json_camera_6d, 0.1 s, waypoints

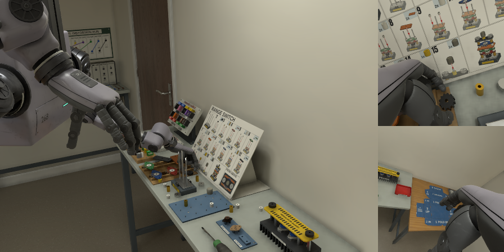R -153 30 645, 4 94 33, 99 0 -12, 96, tips 15 -12 123, 26 105 124, 5 106 125, -16 106 122, -40 102 103. L 0 199 1638, 17 98 11, -82 21 -54, 23, tips 15 -20 124, 23 -73 126, 5 -44 74, -11 -40 66, -27 -37 60. Base. Camera 752, -4 -94 -33
{"right": {"position": [-0.153, 0.030, 0.645], "rotation": [0.111, -0.336, 0.935, 0.993, -0.001, -0.119], "gripper": 0.096, "thumb": [0.015, -0.012, 0.123], "index": [0.026, 0.105, 0.124], "middle": [0.005, 0.106, 0.125], "ring": [-0.016, 0.106, 0.122], "little": [-0.040, 0.102, 0.103]}, "left": {"position": [0.000, 0.199, 1.638], "rotation": [0.548, 0.001, -0.836, -0.818, 0.207, -0.536], "gripper": 0.023, "thumb": [0.015, -0.020, 0.124], "index": [0.023, -0.073, 0.126], "middle": [0.005, -0.044, 0.074], "ring": [-0.011, -0.040, 0.066], "little": [-0.027, -0.037, 0.060]}, "base": [0.000, 0.000, 0.000]}

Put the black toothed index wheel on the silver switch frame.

{"right": {"position": [-0.153, 0.030, 0.645], "rotation": [0.111, -0.336, 0.935, 0.993, -0.001, -0.118], "gripper": 0.096, "thumb": [0.015, -0.012, 0.123], "index": [0.026, 0.105, 0.124], "middle": [0.005, 0.106, 0.125], "ring": [-0.016, 0.106, 0.122], "little": [-0.040, 0.102, 0.103]}, "left": {"position": [0.003, 0.204, 1.639], "rotation": [0.540, 0.001, -0.842, -0.823, 0.208, -0.528], "gripper": 0.024, "thumb": [0.015, -0.020, 0.124], "index": [0.023, -0.073, 0.125], "middle": [0.005, -0.044, 0.074], "ring": [-0.011, -0.040, 0.066], "little": [-0.027, -0.037, 0.060]}, "base": [0.000, 0.000, 0.000]}
